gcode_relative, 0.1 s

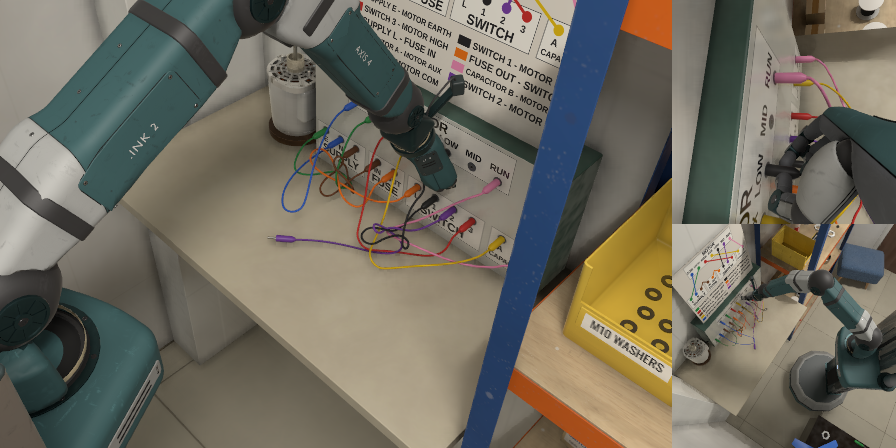R 678 -306 980, 87 8 -49, -39 -51 -77, 0, tips 15 36 105, 18 57 109, 6 45 63. Base. Camera -256 -394 1717, 69 19 -70, 28 -96 1

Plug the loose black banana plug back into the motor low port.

G91 G1 X-2.2 Y0.7 Z-0.5
